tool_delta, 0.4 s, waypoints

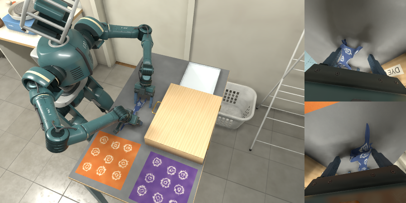R -162 1076 695, 15 91 39, -93 -1 37, 95. L -106 1076 811, -17 89 -43, 94 1 -35, 81. Base. Camera 1091, -4 79 61, 100 5 0

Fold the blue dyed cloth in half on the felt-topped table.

R518499519499505501510 L524501519499507501501 B500500500
